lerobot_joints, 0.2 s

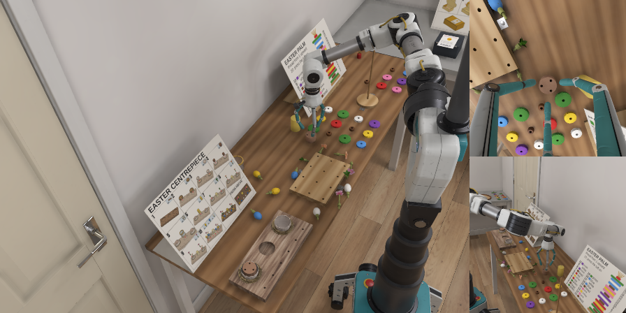R joints 74 86 -97 96 -94 67 -97, 396 -497 75, 0 0 -100, 31 -95 0, 59, tips 0 -36 199, 31 18 199, -31 18 199. Torso joints 402. Base. Camera 242 959 1388, 24 -67 -70, -97 -24 -10
{"j1.pos": 74.1, "j2.pos": 86.1, "j3.pos": -96.5, "j4.pos": 95.9, "j5.pos": -94.4, "j6.pos": 66.7, "j7.pos": -97.1, "grip.pos": 34, "thumb_x.pos": 0.0, "thumb_y.pos": -36.0, "thumb_z.pos": 198.8, "index_x.pos": 31.0, "index_y.pos": 18.0, "index_z.pos": 199.3, "middle_x.pos": -31.4, "middle_y.pos": 18.1, "middle_z.pos": 199.3, "t1.pos": 401.8, "forward.pos": 0.0, "left.pos": 0.0, "turn_left.pos": 0.0}

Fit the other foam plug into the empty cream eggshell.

{"j1.pos": 72.4, "j2.pos": 84.7, "j3.pos": -97.3, "j4.pos": 94.2, "j5.pos": -94.4, "j6.pos": 64.7, "j7.pos": -97.8, "grip.pos": 34, "thumb_x.pos": 0.0, "thumb_y.pos": -36.2, "thumb_z.pos": 198.9, "index_x.pos": 31.2, "index_y.pos": 18.2, "index_z.pos": 199.3, "middle_x.pos": -31.7, "middle_y.pos": 18.1, "middle_z.pos": 199.3, "t1.pos": 401.8, "forward.pos": 0.0, "left.pos": 0.1, "turn_left.pos": 0.0}
